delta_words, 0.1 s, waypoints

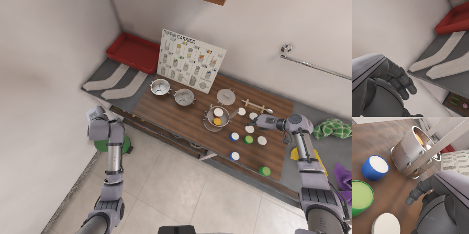R 480 779 243, 2 99 17, -92 -5 39, 39, tips 15 9 124, 24 84 126, 5 44 74, -11 40 66, -27 37 59. L -389 681 271, -16 97 20, 57 25 -78, 32, tips 15 -23 124, 23 -71 125, 5 -70 125, -13 -70 122, -33 -71 109. Base. Camera 856, 0 93 36, 100 0 0

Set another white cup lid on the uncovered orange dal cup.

R left 1 away 1 tipaway 0 open 1t500500500i500499499m500500500r500500500l500500500 L right 0 ccw 1 open 1t500500500i500500500m500501500r500500500l500499500 B500499500
